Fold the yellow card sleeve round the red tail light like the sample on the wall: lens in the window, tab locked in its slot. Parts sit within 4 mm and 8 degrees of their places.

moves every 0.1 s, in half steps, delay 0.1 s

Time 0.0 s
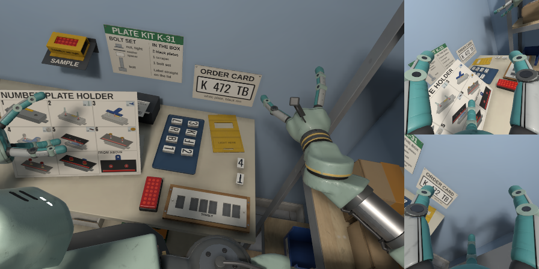C548 R567598378503507600598481499142t500418647i571541647m429541647e603598259 L417618355581511557558487420142t500582647i571459647m429459647e342661279

R498496498 L498498498
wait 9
Lt500502499i502499499m498499499
Lt500510495i509495495m491495495
Lt500519488i517490489m483490489
Lt500523483i521488484m479488484
Lt500518485i516490486m484490486
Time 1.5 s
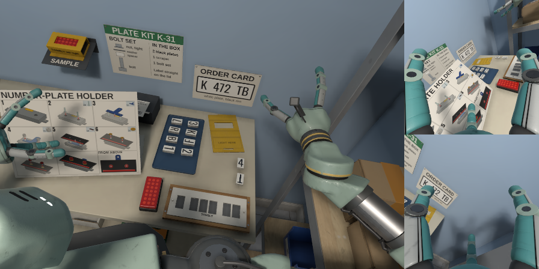C548 R567598378503507600598481499142t500418647i571541647m429541647e603598259 L417618355581511557558487420142t500600635i586450637m414450637e342661279

Lt500509491
Lt500503497
hold
hold
B502504496
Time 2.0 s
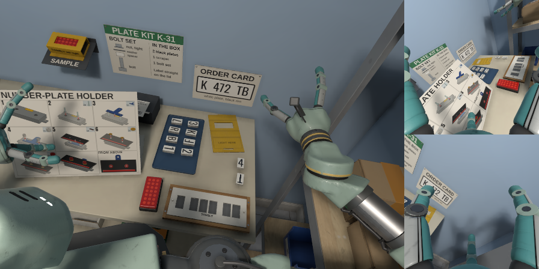C548 R567598378503507600598481499142t500418647i571541647m429541647e603598259 L417618355581511557558487420142t500609627i594445630m406445630e342661279

B509514485
B518527471
B526538459
R481494504 B531545452
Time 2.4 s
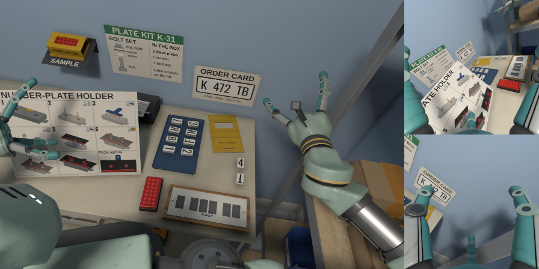C548 R567598373510507599598481491142t500418647i571541647m429541647e592598253 L415618361585511551552487416142t500609627i594445630m406445630e333661291

B533547449
B531545452
B526538459
B519528470
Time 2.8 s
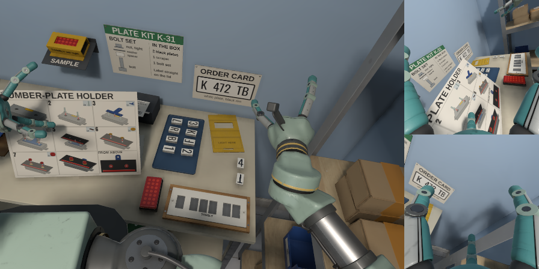C548 R559598367524507597595480478142t500418647i571541647m429541647e569598243 L407619377592510538539486409142t500609627i594445630m406445630e319661318

B510514483
hold
L509494491
hold
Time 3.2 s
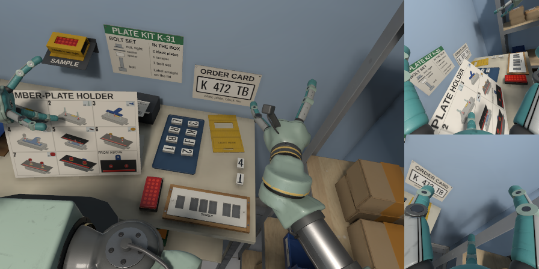C548 R560598365527507596595481475142t500418647i571541647m429541647e565598241 L408618379593511535537487408142t500609627i594445630m406445630e317661324

hold
hold
hold
hold
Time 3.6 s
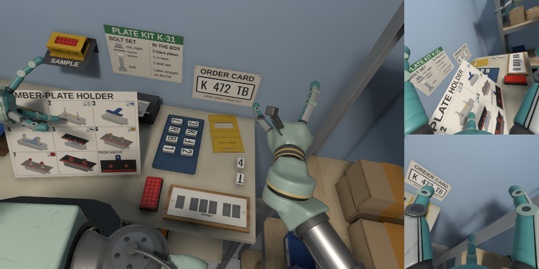C548 R559598365527507596595481475142t500418647i571541647m429541647e565598242 L408618380593511536537487408142t500609627i594445630m406445630e317661323

hold
R500500498498500498500t500501500i499500500m501500500
R494508513491498489500t500509500i492496500m508496500e511502526
R488520533481496477500t500512500i490494500m510494500e518496549
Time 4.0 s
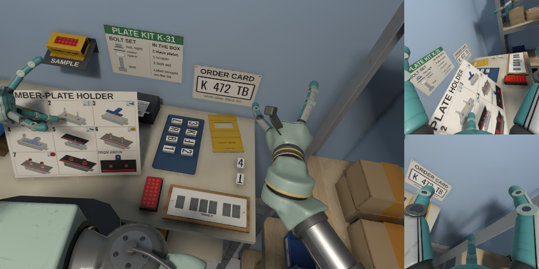C548 R559599366526509596594477476136t500424647i566538647m434538647e566598242 L408618379593511536537487408142t500609627i594445630m406445630e317661323

R481534554468492464500t500511500i491494500m509494500e525488576
R477548570459490453500t500508499i491495499m509495499
R476556578454486446500t500506500i491495500m509495500
R476562580452482444500t500505500i491495500m509495500 L498498498
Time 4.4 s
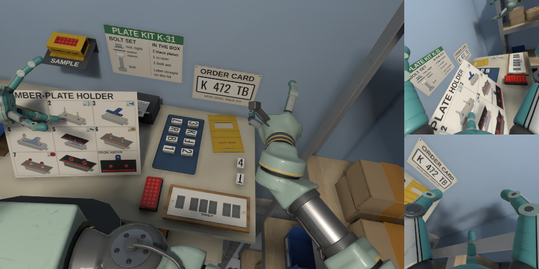C548 R556608379525525594585448491111t500435647i554531647m446531647e570595257 L408618380593511536537487408142t500609627i594445630m406445630e317661323

R477566576452480446500t500506500i490494500m510494500
R475568574452476446500t500507500i490494500m510494500
R475570572452474448500t500508500i490494500m510494500
R475570570452470448500t500508500i496498500m504498500
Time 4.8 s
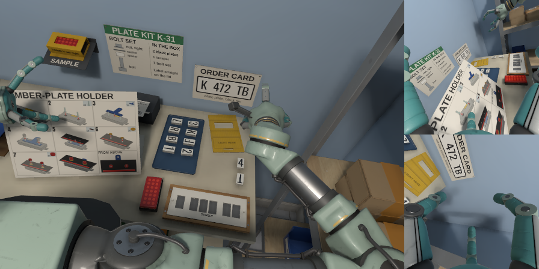C548 R553620390523541588566427516090t500442647i544525647m456525647e573600277 L408618380593511536537487408142t500609627i594445630m406445630e317661323

R478572568452466450500t500508500i496498500m504498500
R478574566454464450500t500508500i496498500m504498500
R478576564455460452500t500508500
R478578562455458454500t500506499i489494498m511494498
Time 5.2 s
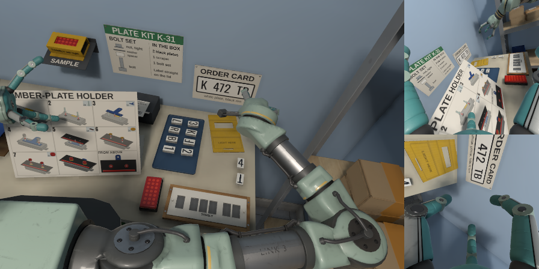C548 R549634402521558579536421549076t500453647i539523647m461523647e571609295 L408618380593511536537487408142t500609627i594445630m406445630e317661323

R479578560455456456500t500502500i499499500m501499500
R479580560457452458500t500501500
R481582558456450460500
R483582556458448463500
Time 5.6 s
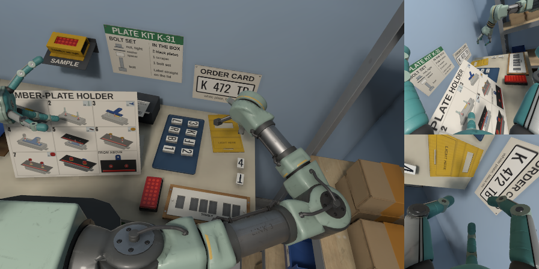C548 R546649413517573566499433574071t500455647i537522647m463522647e566616311 L408618380593511536537487408142t500609627i594445630m406445630e317661323

R483582554458446467500
R484586552459444469500
R483586554459442471500
R485588555461442473500
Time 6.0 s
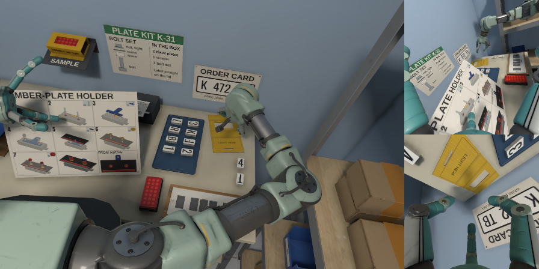C548 R543665422512585551462457582072t500455647i538522647m462522647e558621326 L408618380593511536537487408142t500609627i594445630m406445630e317661323

R487588561464444478500
R490588563470448482500
R493574560477458487500
R496556546483470490500
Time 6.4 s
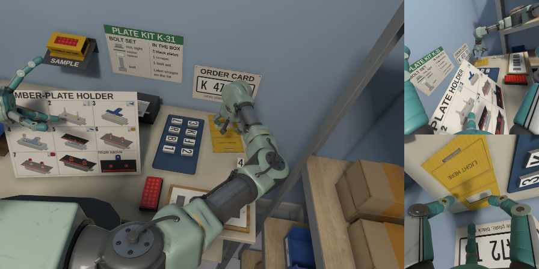C548 R541680433508593536434478572072t500455647i538522647m462522647e544626341 L408618380593511536537487408142t500609627i594445630m406445630e317661323

R499530526491484493500
R499512510
R500500500500498498500
hold
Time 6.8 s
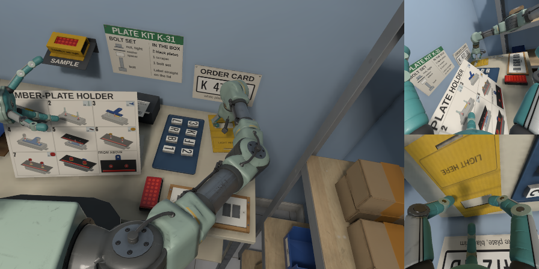C548 R541685437509594533428483567072t500455647i538522647m462522647e538627346 L408618380593511536537487408142t500609627i594445630m406445630e317661323

hold
R500508496
R503522494
R503532492500502500500 L498498498
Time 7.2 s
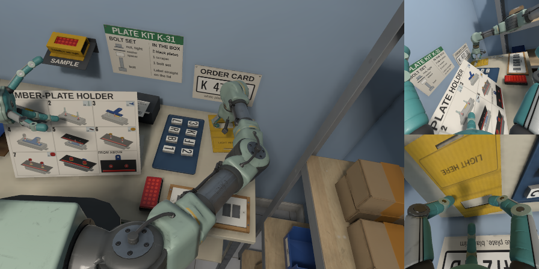C548 R541687437509594533428483567072t500455647i538522647m462522647e538628346 L408618380593511536537487408142t500609627i594445630m406445630e317661323

R503534490
R501528492
R499524494
R495514493502504500500
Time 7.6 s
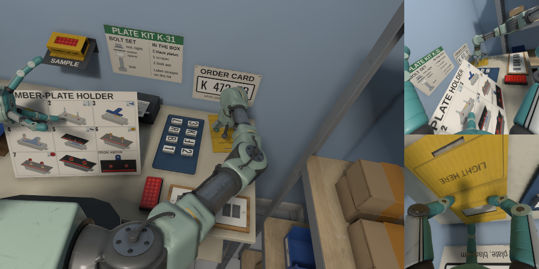C548 R542692436509594533429483568072t500455647i538522647m462522647e537631346 L408618379593511536537487408142t500609627i594445630m406445630e317661323

R489506491500508500500
R482506486500516500500
R475506477500522500500i502501500
R472506462500526500500
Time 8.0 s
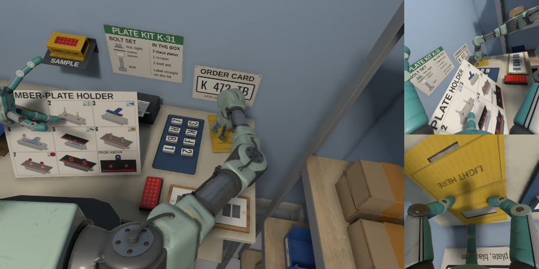C548 R539693434512594532434483573070t500457646i536522646m462522647e538631345 L407618379593511536537487408142t500609627i594445630m406445630e317661323

R472506446500526500500i504501500
R476504431500522502500t500498501
R483504421500516502500
R488504416500510502500t500497501i504499501
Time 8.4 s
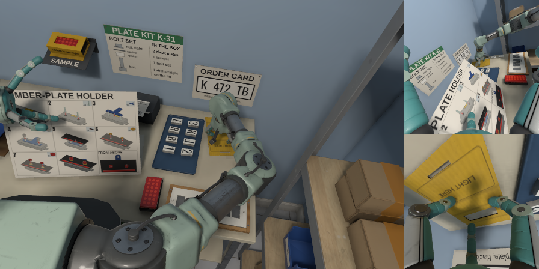C548 R535693424516594531444482581071t500458646i538523646m462522647e545632338 L407618380593510536537487408142t500609627i594445630m406445630e317661323

R488506414500506500500t500496501
R488506414t500495501
R488506414
R490506414
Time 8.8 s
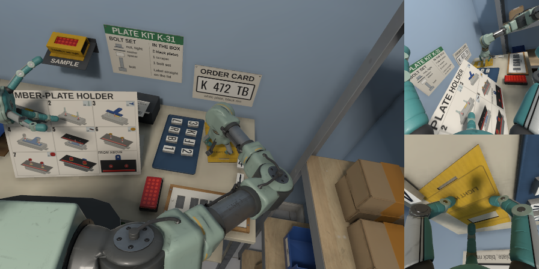C548 R534692411517593531446482582071t500458647i539523647m462522647e553631328 L407618379593510536537487408142t500609627i594445630m406445630e317661323

R490506416498498502500t500495501
R489506422i502498501
R490506430t500494500i502498500
R493506445
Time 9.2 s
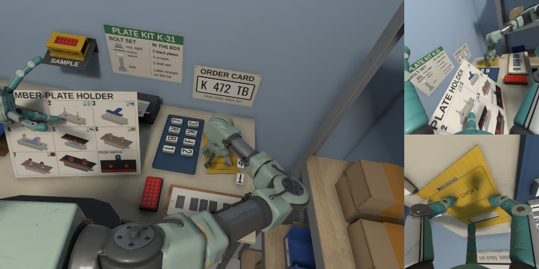C548 R532692398516594531446482582072t500457647i538522647m462522647e559630320 L408618379593511536537487408142t500609627i594445630m406445630e317661323

R495506459t500494500
R497506475
Rt500495501
R499506492
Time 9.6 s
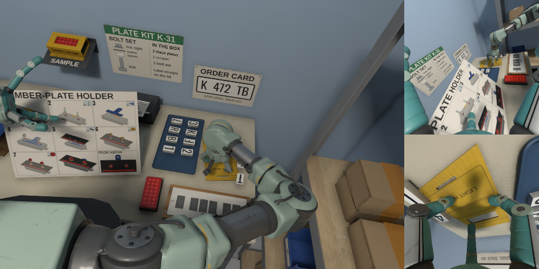C548 R531692394516594531446483582072t500456646i538522647m462522647e561629317 L407618380593511536537487408142t500609627i594445630m406445630e317661323

R499506494500498500500
hold
hold
R497506494500506502500
R493506491500512502500
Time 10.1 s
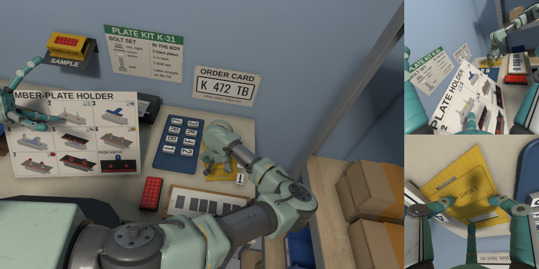C548 R531692393517594531447483583072t500456646i539521646m462522647e561629317 L408618379593510536537487408142t500609627i594445630m406445630e317661323

R486506486500520500500i502500500
R480506481500524500500
R479506475500526500500
R480506469500526502500t500496501i502501501
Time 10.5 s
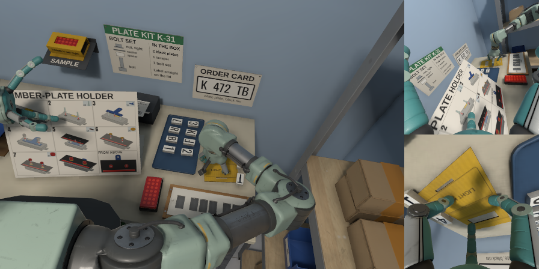C548 R529692391521594528457483588073t500455647i539521646m462522647e559629319 L408618379593511536537487408142t500609627i594445630m406445630e317661323

R481506461500522502500
R483506460500516502500t500497501i502501501
R488508462500510500500i501501500
R491508471i501500500
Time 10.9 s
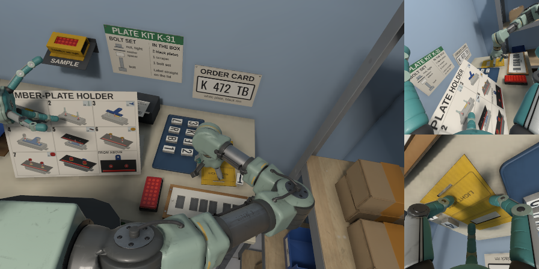C548 R526692386523594526466483593073t500455647i539523647m462522647e560629318 L407618379593510536537487408142t500609627i594445630m406445630e317661323

hold
R497508488500502502500
hold
Ri501498500
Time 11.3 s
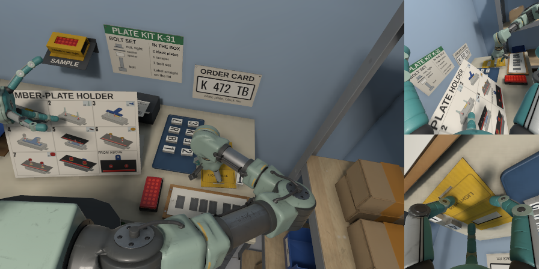C548 R526692384523594525467483593073t500456647i539524647m462522647e560629318 L408618380593511536537487408142t500609627i594445630m406445630e317661323

hold
Ri501497500
hold
R495506493500504500500i500497500
R491506491500506500500t500495500i500496500
R483506488500510502500e492500513
R479506487502512502500
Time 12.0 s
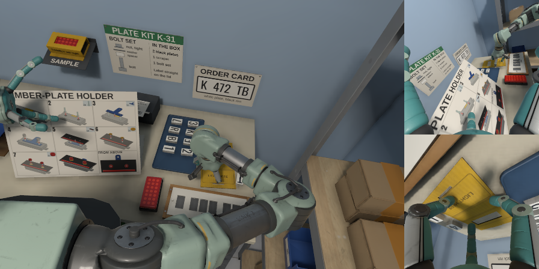C548 R526692383524594525469483594073t500455647i538523647m462522647e560629318 L408618379593511536537487408142t500609627i594445630m406445630e317661323

R479506489502514502500
R481506490500512500500
R487500492
R493490493t500495501i504501500m496502500
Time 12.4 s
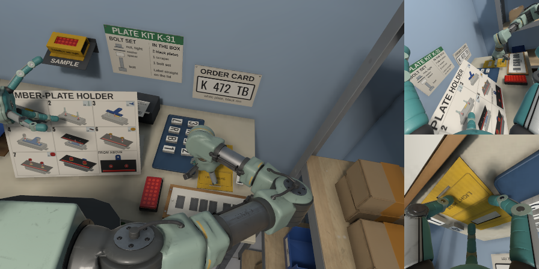C548 R523692382526594523476483596073t500454646i538520646m462522647e558629321 L408618379593511536537487408142t500609627i594445630m406445630e317661323

R493472493502502500500t500485500i513507500m489506500
R489450493t500477499i521513499m483510500
R470432484498492500500t500485500i516511500m484509500
R452426478490480497500t500494500i508507500
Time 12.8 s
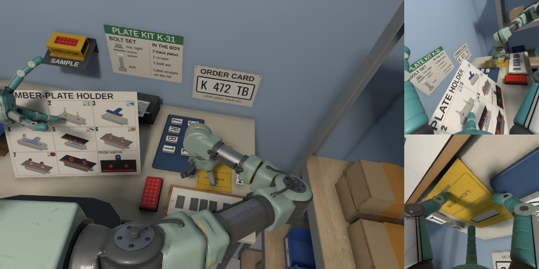C548 R521688381526594523477483596106t500435647i553529647m450529647e559626322 L408618380593511536537487408142t500609627i594445630m406445630e317661323

R433442470483464494500t500501500
R421466466475452493500
R416486464471442490500
R416494462471440490500
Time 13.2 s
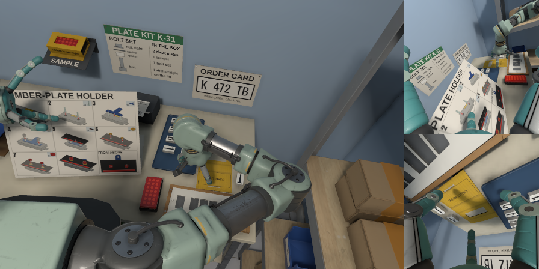C548 R510679376524595518456494590116t500434647i557533647m443533647e554622330 L408618379593511536537487408142t500609627i594445630m406445630e317661323

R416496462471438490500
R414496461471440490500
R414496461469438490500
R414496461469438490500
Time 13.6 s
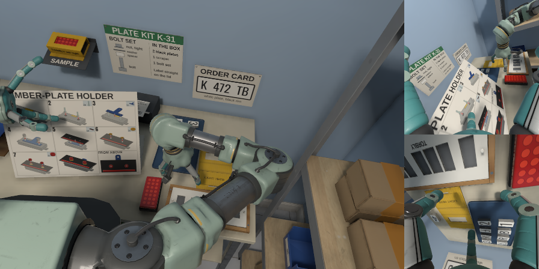C548 R495679370524596511427511567116t500434647i557533647m443533647e545621341 L408618380593511536537487408142t500609627i594445630m406445630e317661323

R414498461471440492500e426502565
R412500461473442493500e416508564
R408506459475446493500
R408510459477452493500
